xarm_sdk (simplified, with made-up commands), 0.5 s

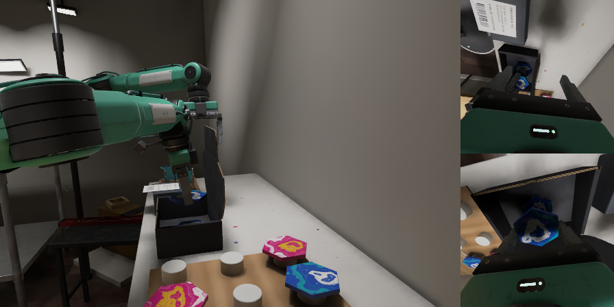R 647 18 112, 14 0 -99, 2 100 0, 85. L 715 179 227, 0 -21 -98, 100 -2 0, 104. Base. Camera 593 -729 345, 22 96 -17, 97 -23 -3
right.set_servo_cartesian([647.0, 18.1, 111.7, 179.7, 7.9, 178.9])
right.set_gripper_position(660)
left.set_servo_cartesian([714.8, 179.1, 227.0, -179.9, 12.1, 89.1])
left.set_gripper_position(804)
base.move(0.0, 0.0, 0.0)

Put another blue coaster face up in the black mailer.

right.set_servo_cartesian([647.5, 23.4, 111.7, 179.5, 8.1, 178.9])
right.set_gripper_position(583)
left.set_servo_cartesian([714.7, 178.5, 226.9, -179.9, 12.0, 89.1])
base.move(0.0, -0.1, 0.0)
